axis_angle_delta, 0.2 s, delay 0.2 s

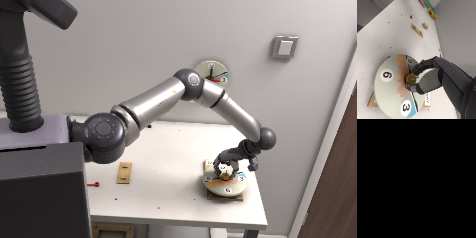R 184 -552 61, -1 0 -100, 65 76 0, 30, tips 13 18 105, 20 60 105, 5 60 105, -8 34 55. Base. Camera -613 -147 830, 81 -23 -54, -24 -97 6

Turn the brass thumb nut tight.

position: 0.0 -0.1 0.0; rotation: 0.08 0.04 -1.00 0.6; gripper: 2.5; thumb: 0.0 0.0 0.0; index: 0.0 -0.4 0.0; middle: 0.0 -0.5 0.0; ring: 0.0 0.1 0.0
base: 0.0 0.0 0.0
